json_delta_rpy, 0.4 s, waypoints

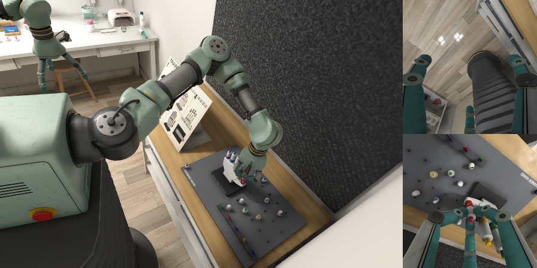R 52 -627 148, 2 -1 -100, 96 29 2, 10, tips 0 -12 145, 13 8 145, -11 7 145. L 482 -12 337, 0 0 -100, 0 -100 0, 142, tips 0 82 147, 71 -41 147, -71 -41 147. Base. Camera -326 -276 820, 65 -26 -71, -27 -96 11

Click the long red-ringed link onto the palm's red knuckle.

{"right": {"position": {"x": 0.0, "y": -1.5, "z": -1.1}, "grip": 0.23, "thumb": {"thumb_x": 0.0, "thumb_y": 28.1, "thumb_z": -20.0}, "index": {"index_x": -37.0, "index_y": -20.9, "index_z": -35.0}, "middle": {"middle_x": 36.6, "middle_y": -21.3, "middle_z": -35.7}}, "left": {"position": {"x": -0.2, "y": -1.2, "z": -0.1}, "rotation": {"roll": 0.0, "pitch": -0.1, "yaw": 0.0}}}
